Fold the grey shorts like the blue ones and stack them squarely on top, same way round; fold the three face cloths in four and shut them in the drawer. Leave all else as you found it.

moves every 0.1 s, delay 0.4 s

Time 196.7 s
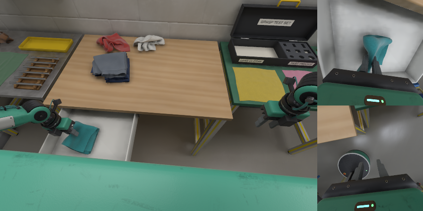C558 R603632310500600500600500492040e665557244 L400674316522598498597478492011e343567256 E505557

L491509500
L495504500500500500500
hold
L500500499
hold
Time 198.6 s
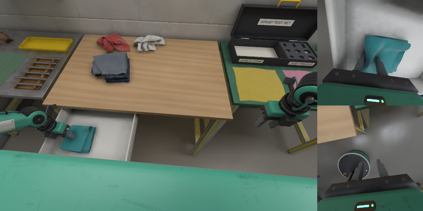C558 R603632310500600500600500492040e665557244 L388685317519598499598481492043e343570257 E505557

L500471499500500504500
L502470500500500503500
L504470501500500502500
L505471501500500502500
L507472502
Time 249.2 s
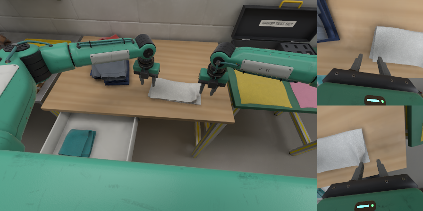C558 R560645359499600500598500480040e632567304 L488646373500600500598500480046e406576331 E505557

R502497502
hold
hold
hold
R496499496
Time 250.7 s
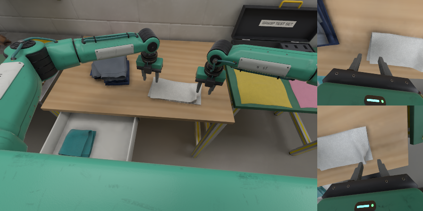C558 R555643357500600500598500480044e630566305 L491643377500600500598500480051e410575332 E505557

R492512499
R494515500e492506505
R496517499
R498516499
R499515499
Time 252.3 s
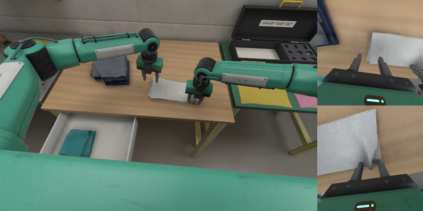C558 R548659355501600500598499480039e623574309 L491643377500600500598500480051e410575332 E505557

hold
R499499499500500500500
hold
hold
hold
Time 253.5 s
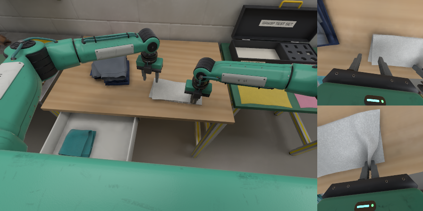C558 R547659355500600500598500481007e622575310 L491643377500600500598500480051e410575332 E505557

R500487499
R500487499
R499488499
R499490499
R500493499
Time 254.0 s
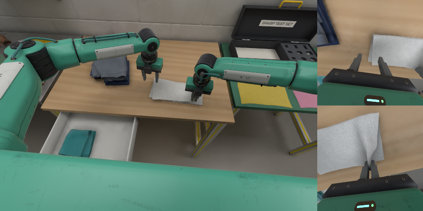C558 R547654355500600500598500480007e623573309 L491643377500600500598500480051e410575332 E505557

hold
hold
hold
hold
R498499500
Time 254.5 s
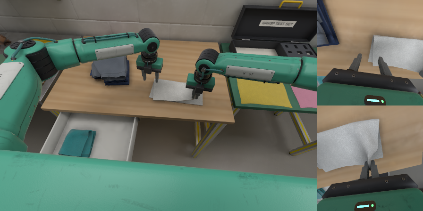C558 R547650355500600500598500480007e624570309 L491643377500600500598500480051e410575332 E505557

R496500501
R495500502
R495500503500500499516
R498500501
R501500499500500500522
R505499498 L500499499
R507499498500500500514
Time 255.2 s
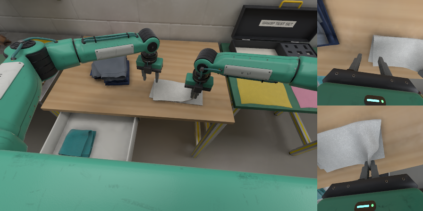C558 R545650356500600500598500480008e623570310 L491643377500600500598500480051e410575332 E505557

R509499497
R511499497500500500507
R510499497
R508499497
R505499498
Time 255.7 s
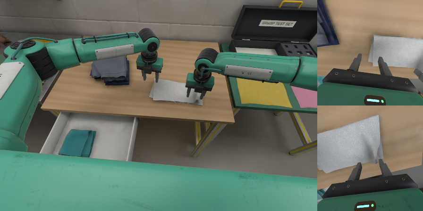C558 R547650356500600500598499480053e623570310 L491643377500600500598500480051e410575332 E505557

hold
hold
hold
R501499501501499500503 L493494498501499500500
R502498504501499501500 L484488497501498500496
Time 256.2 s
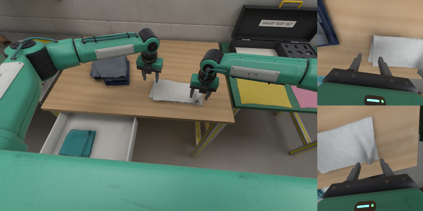C558 R551650355500600500598500480060e627570307 L491643377500600500598500480051e410575332 E505557

R503497506501499502494 L474481496500497500500
R504497508500498503493 L466477494499497500497
R505498509500498503500 L459477493500496500500e465486487
R504498510501498503500 L456480492500495500500e463486484
R504499509501499502500 L453484491500495501500
R503499508501500502500 L453487491499496501500
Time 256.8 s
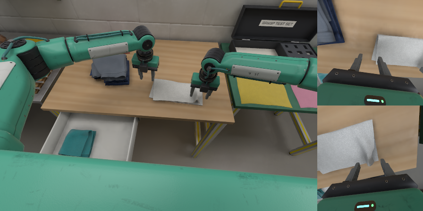C558 R552650357499600501598501482060e627570307 L485639376500600501598500482047e404573331 E505557

R502500507501500502500 L452490491499496500500
R502501507501500502503 L451492490500496500500
R502502506500500502500 L450493489500496500500
R502502506500500502495 L450493489500496500500e469493472
R502503505501500503500 L450494489500495500500e471493471
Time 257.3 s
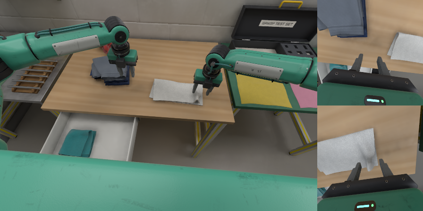C558 R554650362494600501599506484056e628570306 L462629372500600501600500490044e385567321 E505557

R501504503 L450494489500495500500e472494469
R501505502500500502500 L450495490499495500500e475495470
R500505502 L450494491500494501500e478494471
R501506501501500501500 L451495491500493501500
R501507501501500501500 L452494490500492500500
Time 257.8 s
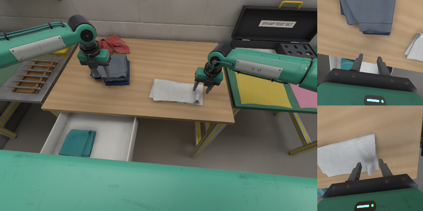C558 R556651366490599502598510484054e629572306 L436626367500600501600500498044e366565305 E505557

R501508500 L454495491500492500500
R500508500500500501500 L458496492500493500500
R500507500 L467497494499495501500
R501505500 L477497496500496501500
R501502499 L489498497
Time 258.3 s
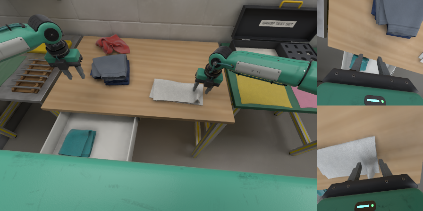C558 R556654368487599503598513484054e629574305 L409623362500600501600500510044e353561287 E505557

L497498498500499500500
hold
hold
hold
L501499499
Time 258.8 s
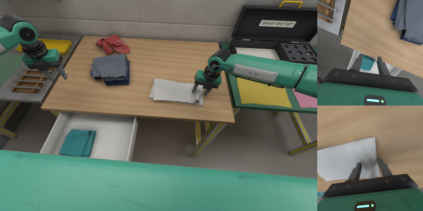C558 R556658368487599502598514484054e628576305 L394622359500600501598500519044e349560278 E505557

R501499499 L502499499
R502499499
L502499499
hold
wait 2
R500500499
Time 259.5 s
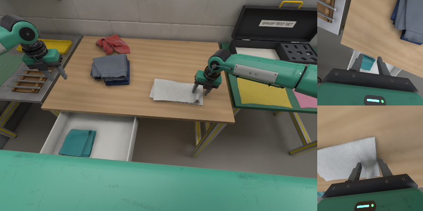C558 R556658368487599502598514484054e628576305 L394622359500600500598500519044e349560278 E505557

R500502499
R500503499
R500503499
R500503499
R501503499
R501503499
R500503499
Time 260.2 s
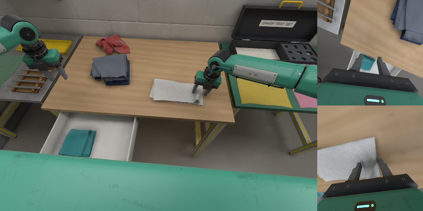C558 R556659368487599502598514484054e628576305 L394622359500600500598500519044e349560278 E505557

R500502499
R500502499
R500502500500500500490
R498503500500500500490
R497502500500500501495
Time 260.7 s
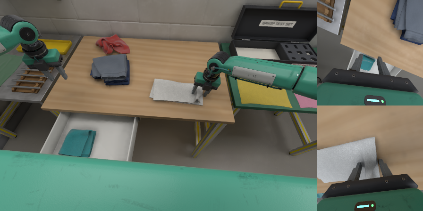C558 R556661368487599502598514484054e627577306 L394622359500600500598500519044e349560278 E505557

R496502500
R495502500501500501490
R496501499
R496501499500500500490
R496501499
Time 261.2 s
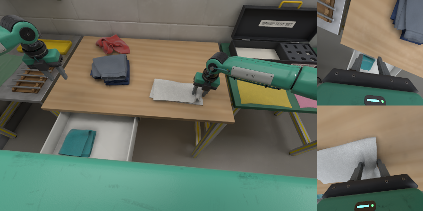C558 R555661369487599502598513484045e627578306 L394622359500600500598500519044e349561278 E505557

R497501499500500500493
R498501499
R498502499500500500492
R497502499
R498502499500499500493
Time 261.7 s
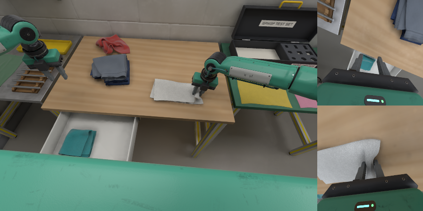C558 R553661369487599502598513484026e626578307 L394622359500600500598500519044e349560278 E505557

R498502499
R497502499500500500494
R497502499500500500494
R498502499500500500494
R499502499
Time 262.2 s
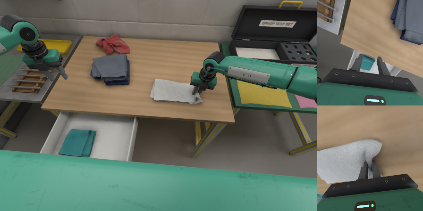C558 R552661369486599503598514484013e625578308 L394622359500600500598500519044e349561278 E505557

hold
hold
hold
hold
hold
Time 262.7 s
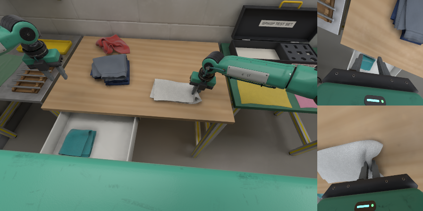C558 R551661369486599503598514484011e624578308 L394622359500600500598500519044e349561278 E505557

hold
R499498498499500499500
R498493498499500497500
R497488499499500496500
R496483499499500495500
R494479500499500494500
R491479500499500493500
R488480501499500493500
R486482501499500493500
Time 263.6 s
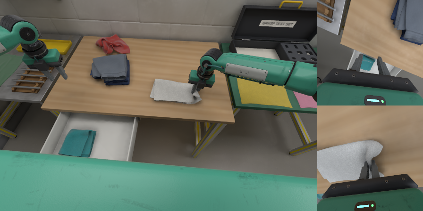C558 R550657369490600501598510484009e623576309 L394622359500600500598500519044e349560278 E505557

R484483502499500493500
R482485501499500493500
R482486502499500492500
R482488502498500492500
R481490502498500492500
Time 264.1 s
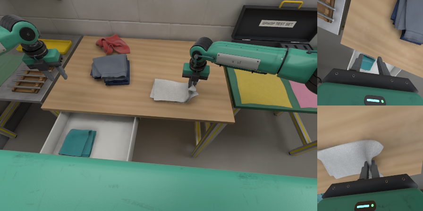C558 R543647370503600500599497484009e616570315 L394622359500600500598500519044e349560278 E505557

R480491502499500491500
R479493502499500491500
R479495502499500492500
R480499502499500492500
R480503503499500491500
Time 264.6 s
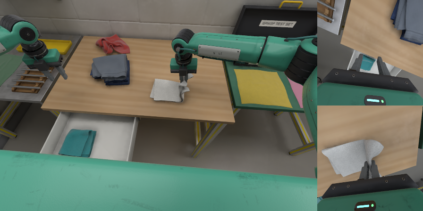C558 R533641372517599497597483484009e601566323 L394622359500600500598500519044e349560278 E505557

R480507502499500491500
R481509502499500492500
R482511502499499492500
R482511502499499492500
R482512502499500493500
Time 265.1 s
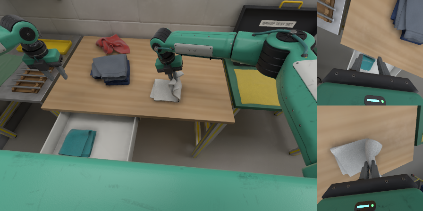C558 R521641373532595494593468485009e582564328 L394622359500600500598500519044e349560278 E505557

R483513502499500493500
R484514502499500493500
R484514501499500493500
R485513501500500493500
R486512501500500494500
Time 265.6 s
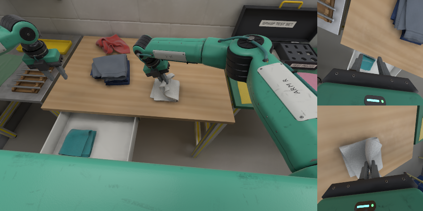C558 R511647375545589492588454486009e562569329 L394622359500600500598500519044e349560278 E505557

R490509501500500495500
R494506500500499497500
R497502499
R500500498500500499500
hold
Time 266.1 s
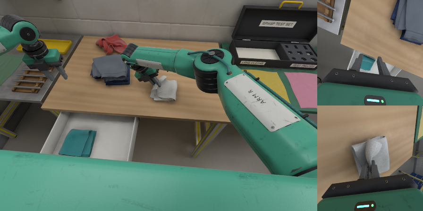C558 R503654376555583490582444486009e541576324 L395622359500600500598500519044e350560278 E505557

hold
hold
hold
R502498498
hold
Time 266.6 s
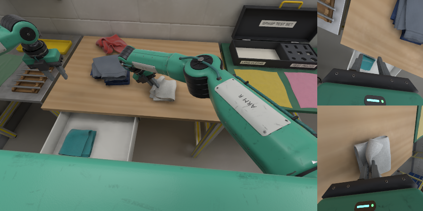C558 R502656377557581490580442487009e535579322 L395622359500600500598500519044e350560278 E505557

hold
hold
R501496498501500503506
R500493499501500506521
R498493500502500509500
R494495499502500512500
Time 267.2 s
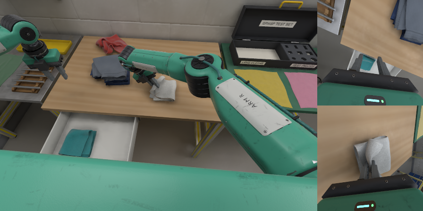C558 R502656376557582490580442487009e535578322 L395622359500600500598500519044e350560278 E505557

R489496500502500514500
R483498502502500514500
R479499502502500514500
R478499502502500514503
R479497502503500514500
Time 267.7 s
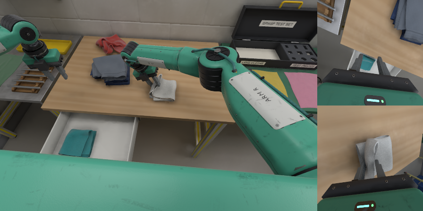C558 R500653377544589493588455486030e544575325 L395622359500600500598500519044e349560278 E505557

R481493502503500514506
R487488501502500513500
R493484500502500511505
R499482499501500508500
R503482498501500506504
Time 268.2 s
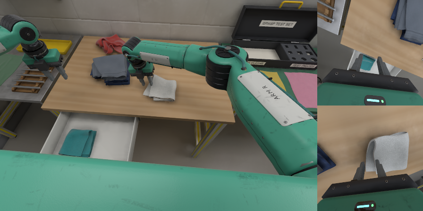C558 R489653378523597496596477484033e549575326 L395622359500600500598500519044e350560278 E505557

R508483497501500505500
R511485496501500505500
R511488496500500504500
R510491497
R506495498500500501500
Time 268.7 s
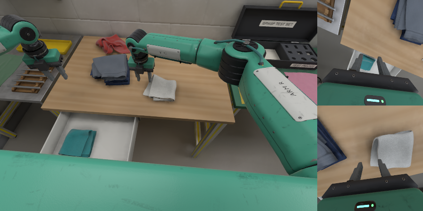C558 R486645379504600500599496484048e559572328 L395622359500600500598500519044e349560278 E505557

R503498498500500500505
R501499498500500500500
hold
hold
hold
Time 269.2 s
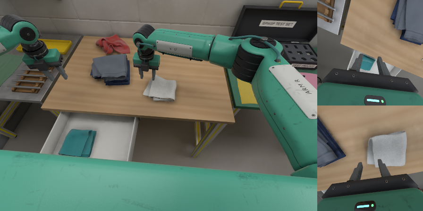C558 R490641378500600500599501484048e568570329 L394622359500600500598500519044e349560278 E505557

hold
R501499499500500500503
R501499500
R501500500500500500495
hold
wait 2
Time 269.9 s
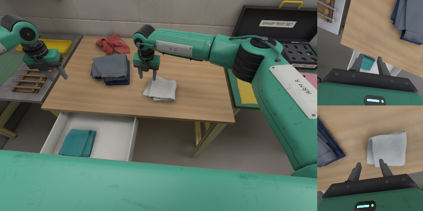C558 R490641378500600500599500484056e568570329 L394622359500600500598500519044e349560278 E505557

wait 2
R509496497500500500503 L509499500500501500500
R518494496500500500497 L519500501500502500500
R530492494 L532500503500503500500e510501521
R539491492 L541500505500504500500e513501526
R545490491 L547501506500505500500e517503531
R547490491500500500497 L550503505500505501500
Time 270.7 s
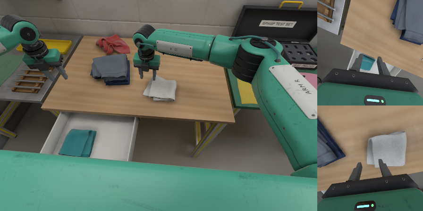C558 R491641378500600500599500484053e569570329 L396622359500600500598500518044e350561279 E505557

R547491491 L551503505500505500500
R547492491500500500500 L551503505500505500504
R546494490 L551503505500504500500
R546495490 L552503505500503500500e528504533
R546496490 L551504505501503500500e530503532
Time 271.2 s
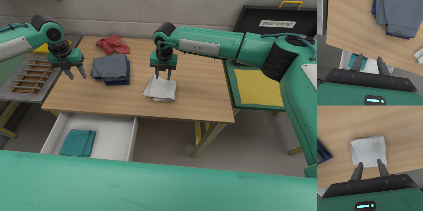C558 R511637374500600500599500484044e590566326 L416624362500600500599500511044e357562292 E505557

R546496491 L551504505501503500500e534506532
R545496491 L551504505500503500500e536506531
R545497491 L551505504500503499506
R544498490 L551506504500503499500
R544497490 L551506504500503500500
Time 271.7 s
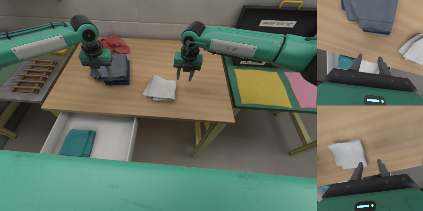C558 R535634370499600500599501484044e612564318 L443626366500600500600500504048e370565309 E505557

R543498491 L550507504501503501500
R542499491 L550507503501503501500e544503522
R542499491 L552508503501502502500
R542499491 L553508503501502504505
R541499491e521496476 L553510502500502505500
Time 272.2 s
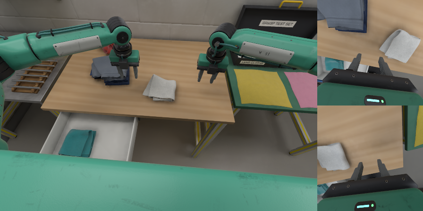C558 R559632365499600500599501484044e630562306 L470629369500600499600500498054e390568324 E505557

R540500490e518496478 L551511503501501504500
R538499491e518497476 L546514502501501504500
R536499491 L540517500501501504500
R533499492 L531522500501501504500
R528500492 L522527499501501505500
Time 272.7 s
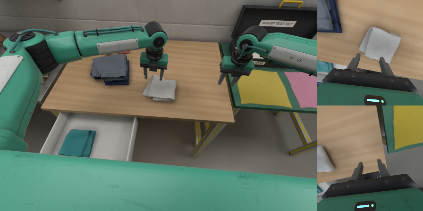C558 R581632361499600500599501484044e643561293 L498634372494600500600506494059e416571335 E505557

R520498495 L513526499501500504503
R513498496 L507521499501500502500
R505498497 L502512499501500501496
hold
hold
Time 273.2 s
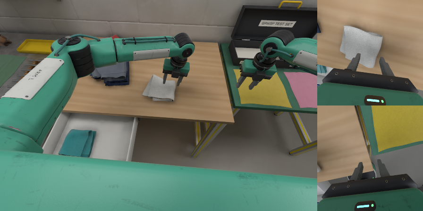C558 R598633357499600500599501484044e651561281 L516644373486599500599514493059e441576337 E505557

R499499499501500500500
hold
hold
hold
hold
